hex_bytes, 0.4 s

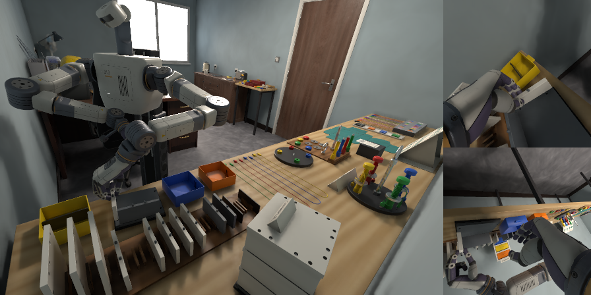R -315 404 727, 46 -1 -89, 63 71 32, 27, tips 15 26 125, 21 67 125, 4 68 125, -12 69 122, -28 71 109. L -314 442 504, 1 100 1, 89 -2 46, 6, tips 15 -37 125, 21 -58 126, 4 -58 126, -10 -40 66, -21 -39 59. Base. Camera 1314, 4 44 90, 100 -8 0

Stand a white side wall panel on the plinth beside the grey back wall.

800800800800800800B888008008008008008008008008008008008008008008007F180E8867DF7FC81FFFF800800800800800800800800800800800800800800800800800800
